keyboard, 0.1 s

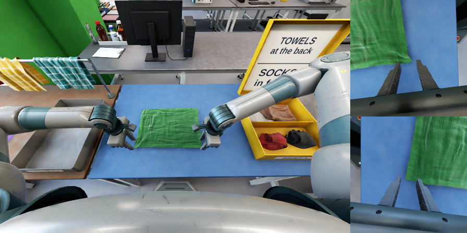R 148 596 246, -7 100 3, 0 -3 100, 42. L -231 595 245, 9 100 2, 0 2 -100, 42. Base. Head 0 54. Camera 656, 0 81 58, 100 0 0

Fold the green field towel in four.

R> a2 f6 w2 l1 L> d4 f6 w3 j1
